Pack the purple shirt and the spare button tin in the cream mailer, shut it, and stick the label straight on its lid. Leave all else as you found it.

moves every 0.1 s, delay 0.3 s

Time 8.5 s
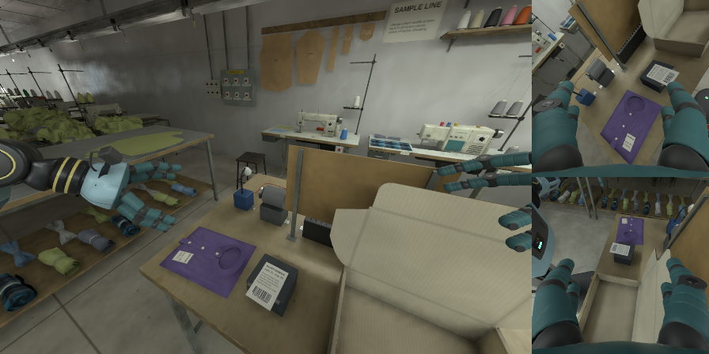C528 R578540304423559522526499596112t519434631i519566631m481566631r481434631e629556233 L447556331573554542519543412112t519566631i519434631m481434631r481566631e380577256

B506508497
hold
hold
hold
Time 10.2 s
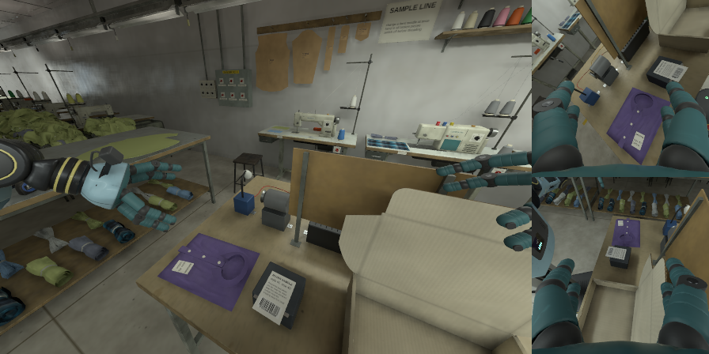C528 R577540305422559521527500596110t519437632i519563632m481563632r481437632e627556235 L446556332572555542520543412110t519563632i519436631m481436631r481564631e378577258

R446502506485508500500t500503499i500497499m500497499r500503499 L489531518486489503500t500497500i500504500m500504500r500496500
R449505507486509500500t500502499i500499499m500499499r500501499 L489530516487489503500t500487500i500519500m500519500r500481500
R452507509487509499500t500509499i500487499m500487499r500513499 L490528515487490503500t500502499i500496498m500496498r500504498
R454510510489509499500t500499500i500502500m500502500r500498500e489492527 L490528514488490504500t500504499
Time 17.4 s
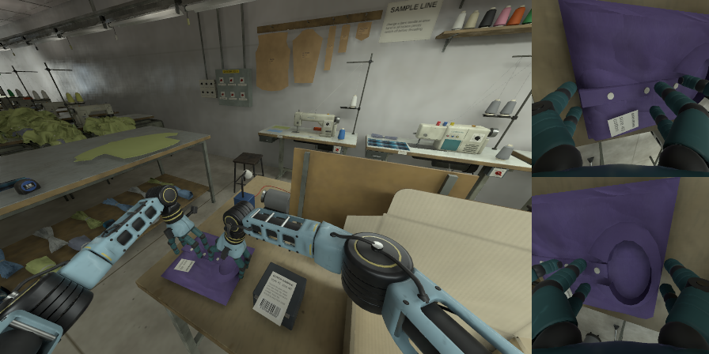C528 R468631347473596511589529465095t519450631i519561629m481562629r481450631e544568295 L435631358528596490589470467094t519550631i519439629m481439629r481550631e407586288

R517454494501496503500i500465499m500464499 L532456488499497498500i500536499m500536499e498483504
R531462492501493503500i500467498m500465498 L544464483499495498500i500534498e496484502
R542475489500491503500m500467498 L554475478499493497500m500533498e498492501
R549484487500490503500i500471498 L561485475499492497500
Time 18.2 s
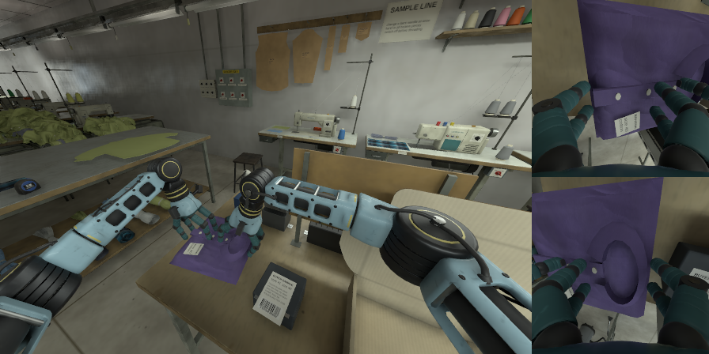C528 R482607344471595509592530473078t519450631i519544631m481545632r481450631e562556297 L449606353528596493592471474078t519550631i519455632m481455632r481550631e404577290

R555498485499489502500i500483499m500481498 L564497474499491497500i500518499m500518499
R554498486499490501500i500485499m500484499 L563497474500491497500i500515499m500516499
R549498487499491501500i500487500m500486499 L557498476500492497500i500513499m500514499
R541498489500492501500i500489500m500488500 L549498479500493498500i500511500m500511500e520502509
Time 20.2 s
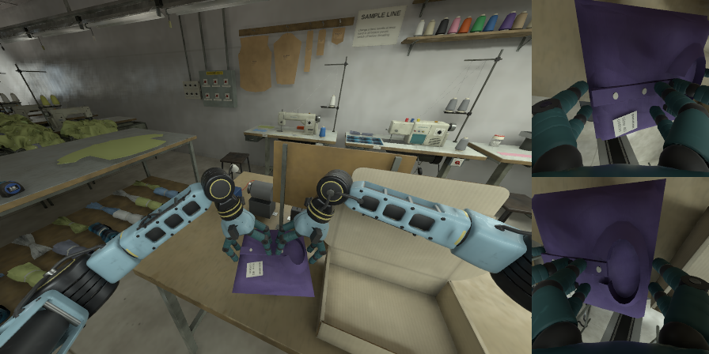C528 R520604336468595502595532496082t519450631i519548631m481548631r481450631e596559288 L489604337532595499595468495082t519550631i519452631m481452631r481550631e415583297

Ri500500501m500499500 Li500501500 B482470460
Rm500499500 B474461446
Rm500499500 B469455438
Rm500499500 B468454437
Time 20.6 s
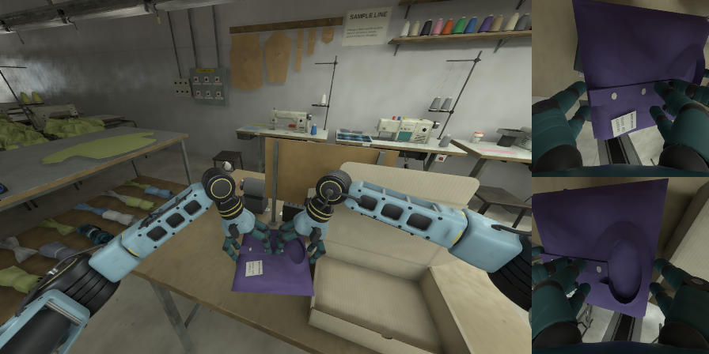C529 R521606335469595501595531495083t519450631i519550631m481549631r481450631e603558280 L491606336533594498594467496084t519550631i519450631m481449631r481550631e422582293

Ri500498500 Lm500503500 B471458442
Ri500497500 B476466452
B484476466
Ri500496500m500497501 Li500503501 B493488483
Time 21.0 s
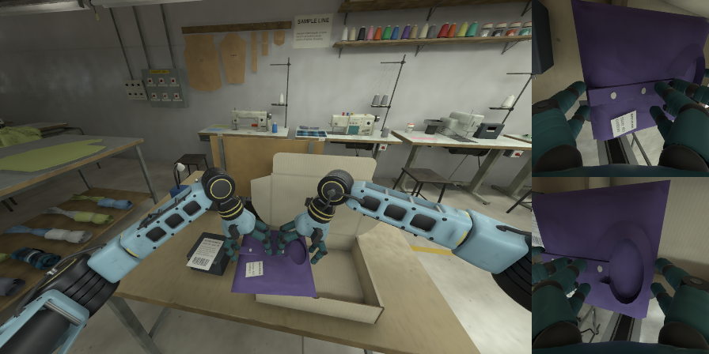C528 R520605335468595502595532496085t519450631i519552631m481551631r481450631e599559283 L489605337532595499595468496084t519550631i519449631m481449631r481550631e418582295

Lm500504500
Ri500495500m500496501
Ri500494501m500495501 Li500504501
Rm500494501 Li500505501m500506501
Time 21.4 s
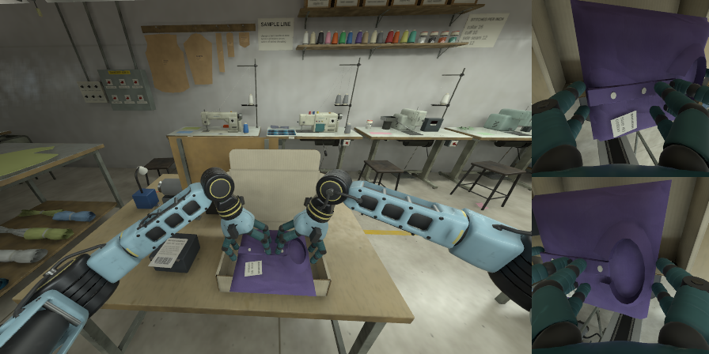C528 R520605336468595502595532496086t519450631i519553631m481552631r481450631e595559287 L489605337531595499595469496085t519550631i519448631m481448631r481550631e414582296

Ri500493501
Ri500492501m500493501 Li500507501m500507501
Lm500508501
Ri500491501m500492501 Li500508500m500509501
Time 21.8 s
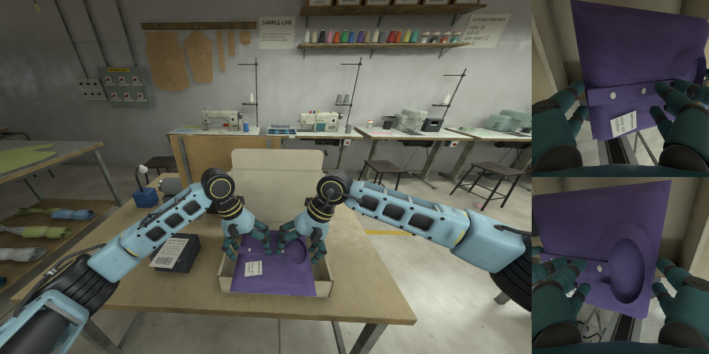C528 R521605335469595502595531496086t519450631i519553631m481553631r481450631e597559286 L490605337532595498595468496086t519550631i519447631m481447631r481550631e416582295

hold
Ri500490501m500491501 Li500509500m500510501
hold
Ri500489501m500490501 Li500509501m500510501
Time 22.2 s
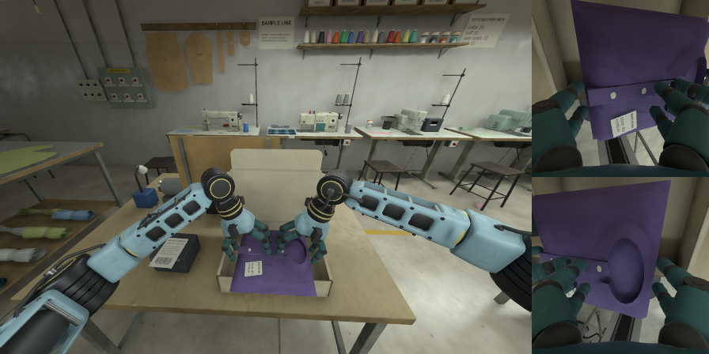C528 R521605336469595502595531496086t519450631i519553631m481553631r481450631e597559286 L489605337532595498595468496086t519550631i519447631m481447631r481550631e416582295

Lm500510501
R498499504i500489501 L502499503i500509501m500510501
R499499517i500489501m500490500 L503499516
R500499531 L505499530m500510501
R501500542 L506500540i500509501
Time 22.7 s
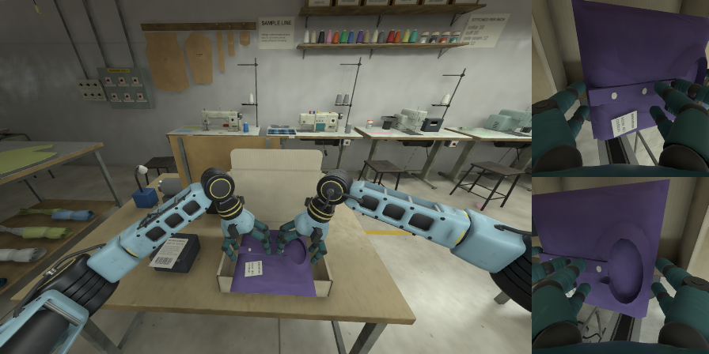C528 R521605336469595502595531496085t519450631i519551631m481551631r481450631e597558286 L489605337532595498595468496085t519550631i519449631m481449631r481550631e416582295

R501503545i500490501m500491501 L506504543m500511501
R501510540i500490501 L505511538501499500500
R500519531501499501500 L505519530i500510502
R499527518 L504527517
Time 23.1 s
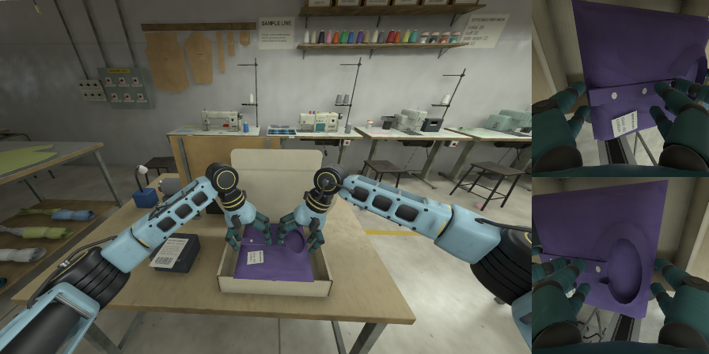C528 R522605346469595501595531496083t519450631i519550631m481550631r481450631e592559289 L490605347532595498595468496085t519550631i519449631m481449631r481550631e420580297

R498533509 L503533508
R498537502 L502536502i500509501
R497537500 L502536499
R497534499i500491501m500492501 L502533498
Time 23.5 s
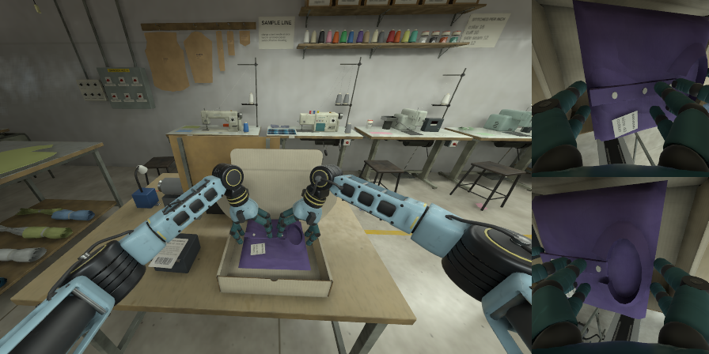C528 R523611355468595500595532496083t519450631i519550631m481549631r481450631e585561292 L491611356531595498595469497084t519550631i519450632m481450631r481550631e427579299

R497530499 L502530498
R497528498m500493501 L502528498i500508500
R497527498i500492501 L502527498
R498527498 L502527498m500509501
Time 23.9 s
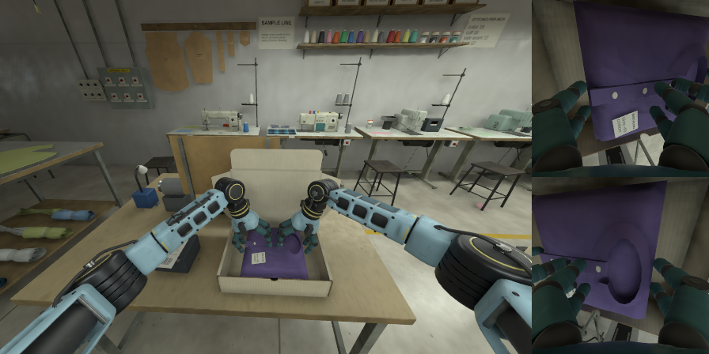C528 R523623356469595501595531497083t519450631i519549631m481549631r481450631e584566292 L491623357531595499595469497083t519550631i519450632m481451631r481550631e427584298

R499524498 L500524498e502506498
R503517498 L497518498m500508501
R507511498m500493501 L492511498
R510505498i500493500 L489505498i500506500
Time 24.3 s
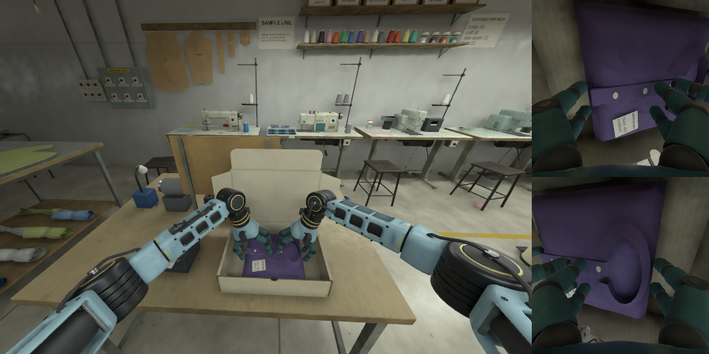C528 R523632356468595501595532496083t519450631i519549631m481549631r481450631e583570292 L491632357531595499595469497083t519550631i519451631m481451631r481550631e427587296

R511502498i500496500m500497500 L488501498i500503500m500504500
R508500499i500499500m500502500 Li500498500m500500499
Ri500504500m500505499 Li500495500m500496499
Ri500505499m500505499 Li500494500m500495500
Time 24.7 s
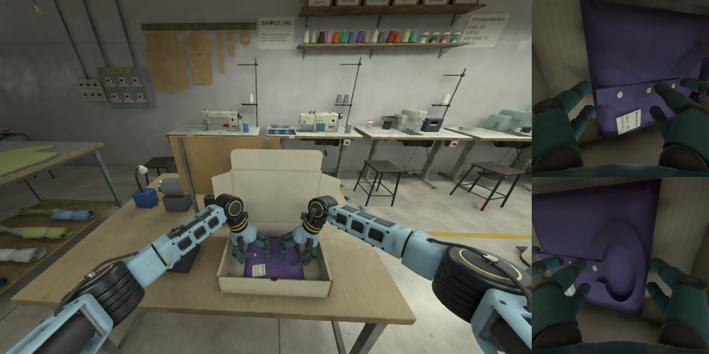C528 R525636356468595501595532497077t519450631i519544632m481544632r481450631e585573291 L488636357532595499595468496077t519550631i519457631m481457632r481550631e425589295

Ri500505499m500504499 L499500499m500495500
Lm500496500
Ri500502500
hold
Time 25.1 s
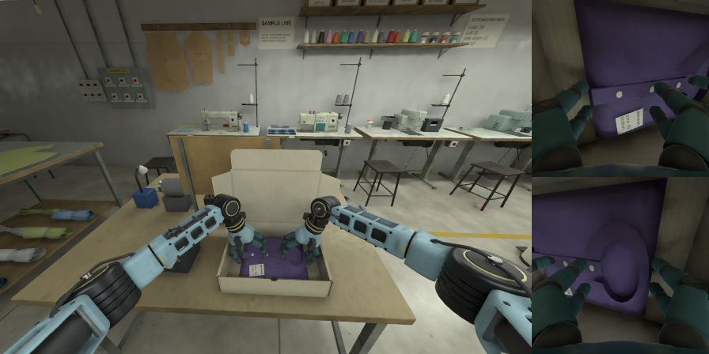C528 R526636356468595501595532497082t519450631i519549631m481549631r481450631e585573291 L487636357531595499595468497082t519550631i519451631m481452631r481550631e424589295

hold
R499500498 L499500499
Ri500499500
Lm500501500
Rm500498501 L500500499i500501500
Ri500497500m500497501
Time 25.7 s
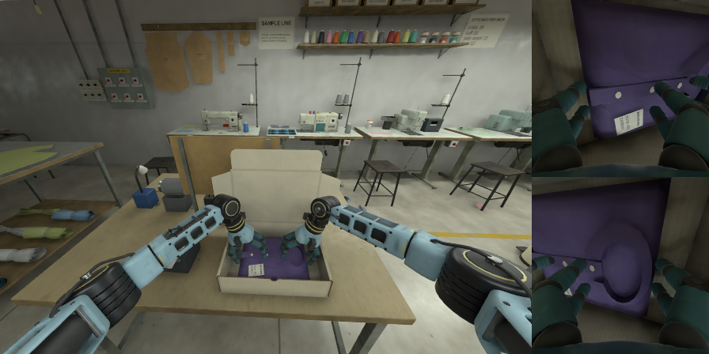C528 R526636356468595501595532497085t519450631i519552631m481552631r481450631e585573291 L486636357531595499595469497084t519550631i519449631m481449631r481550631e424589295

Lm500502500
R498499499i500496501m500496501 L500499499i500502500
R498489499i500495501m500495501 L500489499i500503500m500503500
R499476499i500494501m500494501 L500476499
R500463499i500493501 L499463499i500504500m500504500
R502456498m500493501 L498456499i500505500m500506500
R506450498i500493501m500493501 L494449499i500506501m500506501
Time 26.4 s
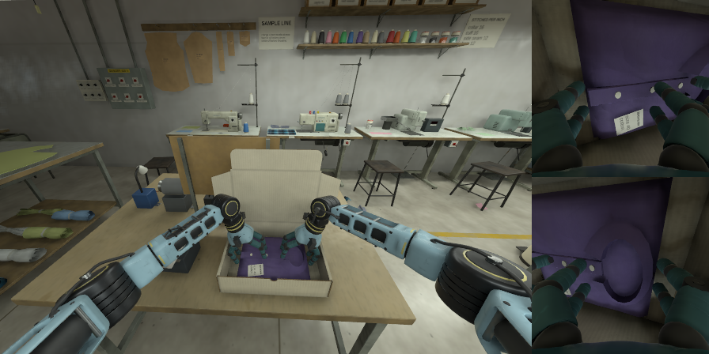C528 R526635356468595501595532497087t519450631i519553631m481553631r481450631e585572291 L486635357531595499595469497086t519550631i519447631m481447631r481550631e424588295

R510444498t500503500i500496501m500497501r500504500 L489445500m500506501
R515446496501499506500t500510500i500500501m500501500r500506500 L485448499501501500500i500505501
R517453492503497513500t500505500i500502500 L483457497503502501500i500502500
R518465490505496519500t500505500m500503499r500506500 L484472494505503501500i500499500m500499500e485489499
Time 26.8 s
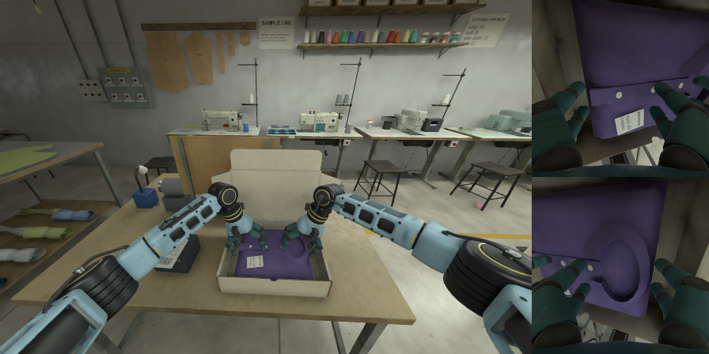C528 R527623356468595502595532497083t519450631i519550631m481550631r481450631e587567291 L485623357531595499595469497085t519550631i519449631m481449630r481550631e423585296

R518476489506495523500t500500499m500501500r500501501 L486486493506503501500i500497500m500497500
R517485490507496522500t500506499i500491500m500490500r500510500 L489494493506503501500
R516489492508496520500t500502500i500499500m500498500r500503500 L490498494506503501500
R517491493509497518500t500502501i500496500m500495500r500501500 L490500494506503501500
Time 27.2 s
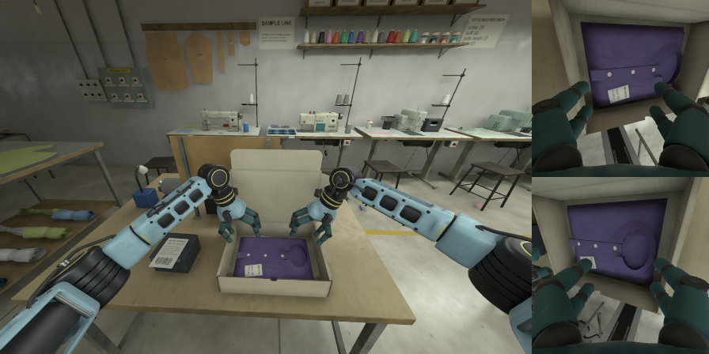C528 R532608354458591504591542500076t519457631i519550632m481550631r481456631e595564287 L481609356531595501595469494081t519550631i519453631m481453631r481550631e419580297

R520491493510498517500t500511499i500484499m500484499r500516498e524510476 L490500493506503501500
R522491494512498516500t500499500i500500499m500499500r500499500e524509473 L490500493506503501500
R524491494513499514500t500497500i500497499m500498499r500497500 L490499493507503502500
R524492495513499512500m500502500 L490500493507504502500
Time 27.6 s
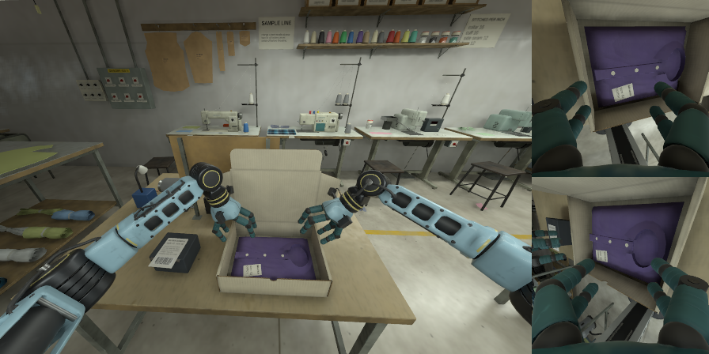C528 R536603352438578509579561508070t519460631i519546632m481546631r481460631e605568279 L477608355530595507595471489083t519550631i519450631m481451631r481550631e414580295

R525493496513500510500i500499500 L490500493506503501500
R527493496515500509500 L490499494506503501500
R530494496516501508500 L489499493507503501500
R532495496517501506500 L489499493508504501500
